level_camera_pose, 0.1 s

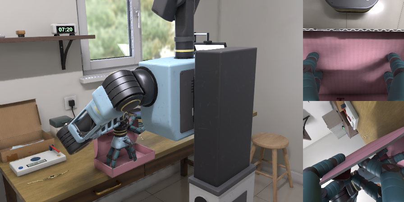R -115 443 1251, -88 17 -44, 35 86 -36, 12, tips 19 -21 130, 19 8 127, -19 5 126, -19 -10 127. L -152 571 1132, 0 100 0, -73 0 -68, 112, tips 19 66 132, 19 -66 132, -19 -66 131, -19 65 131. Base. Camera 584, -1 25 97, 100 3 0
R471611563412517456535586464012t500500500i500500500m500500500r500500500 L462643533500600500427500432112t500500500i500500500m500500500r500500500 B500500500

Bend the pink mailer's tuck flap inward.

R474609565412518457536585461017t500497499i500504500m500501498r500496500 L462645533500600500427500432101t500497500i500505502m500504501r500497502
